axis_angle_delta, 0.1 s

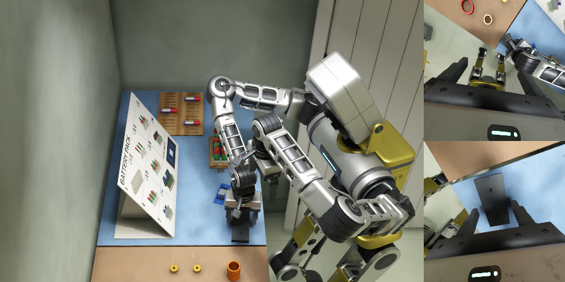R 341 -84 40, 1 0 -100, 91 -41 1, 71. L 341 23 335, 0 0 -100, 0 -100 0, 110. Base. Camera 831 918 1484, -26 -67 -70, -93 36 0

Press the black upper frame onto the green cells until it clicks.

right position: 0.0 0.0 0.0; rotation: 0.85 -0.53 -0.01 0.1
left position: 0.0 0.0 0.0
